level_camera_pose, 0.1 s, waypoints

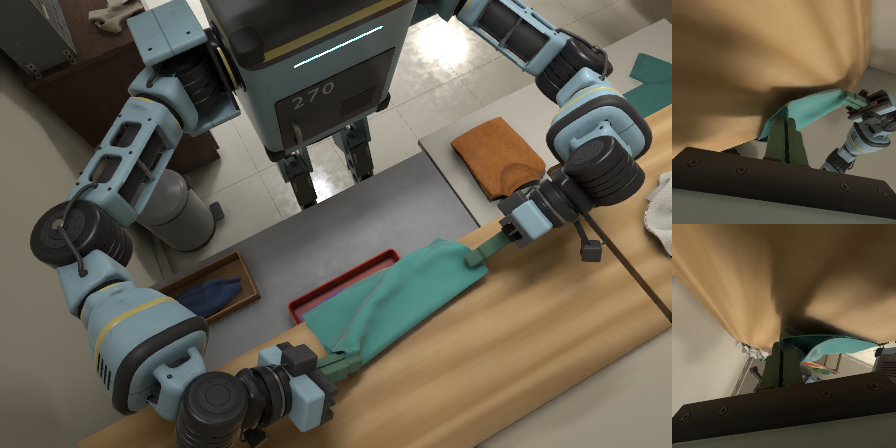R -16 622 37, 72 62 30, -67 50 55, 2. L 181 631 192, -69 63 -36, -48 -77 -42, 2. Base. Camera 1045, -5 93 37, 100 6 0
R496655259572562530433550555002 L545658298431563464452423458002 B500500500

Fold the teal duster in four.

R496656259572562531433550555002 L545658298431563464452423458003
